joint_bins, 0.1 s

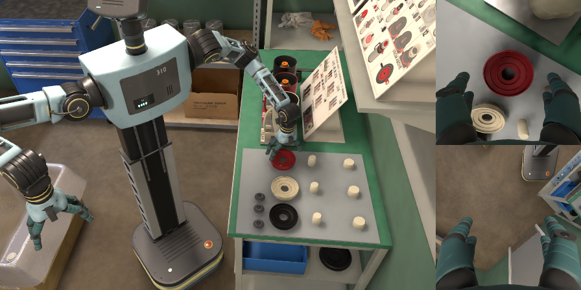R joints 8 106 3 111 -71 95 111, 381 -418 492, 0 0 -100, 0 100 0, 112, tips 19 -66 131, 19 66 131, -19 66 131, -19 -66 131. L joints -33 53 6 96 -127 66 75, 275 474 83, -1 0 -100, 28 96 -1, 112, tips 18 70 129, 19 -70 129, -19 -69 129, -19 69 129. Torso joints 910. Base. Camera 1029 -362 1284, -58 38 -72, 58 81 -4

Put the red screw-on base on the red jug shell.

128 128 128 128 128 128 128 255 128 128 128 128 128 128 128 128 128 128 128 128 128 128 128 128 128 128 128 255 128 128 128 128 128 128 128 128 128 128 128 128 128 128 128 128
